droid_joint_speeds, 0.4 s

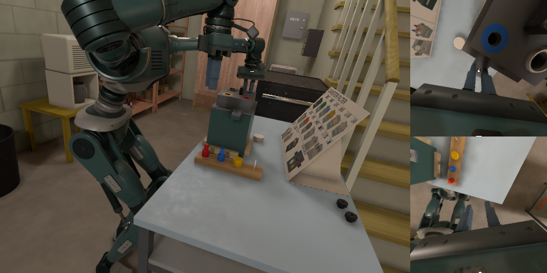R joints 132 72 -104 120 -65 107 34, 332 -315 316, 0 -1 -100, 26 -97 1, 28. L joints 97 29 -90 89 -85 93 -26, 496 112 207, 3 0 -100, -100 -6 -3, 13. Torso joints 341. Base. Camera 333 -948 433, 0 92 -39, 99 5 13

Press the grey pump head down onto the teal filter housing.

[0.00, 0.00, 0.00, 0.00, 0.00, 0.00, 0.00, 0.74, -0.04, 0.00, -0.02, 0.01, -0.03, -0.04, 0.00, 0.88, -0.001, 0.000, 0.000, 0.000]
